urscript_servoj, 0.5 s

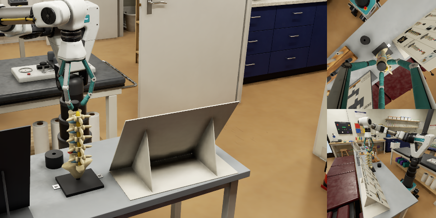R joints 117 51 -102 79 -77 99 -164, 586 -300 292, 0 0 -100, 98 19 0, 39, tips 0 -25 199, 22 13 199, -22 13 199. Torso joints 317. Base. Camera 1762 -908 849, -71 58 -40, 62 78 4
servoj([2.0463, 0.8967, -1.7887, 1.3771, -1.3513, 1.7228, -2.8681])
rq_move(199)
set_thumb([0.000, -0.025, 0.199])
set_index([0.022, 0.013, 0.199])
set_middle([-0.022, 0.013, 0.199])
set_torso([0.317])
set_base([0.000, 0.000, 0.0000])

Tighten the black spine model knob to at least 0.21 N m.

servoj([2.0447, 0.8965, -1.7866, 1.3758, -1.3518, 1.7248, -2.9006])
rq_move(211)
set_thumb([0.000, -0.020, 0.199])
set_index([0.018, 0.011, 0.199])
set_middle([-0.019, 0.011, 0.199])
set_base([0.000, 0.000, -0.0003])
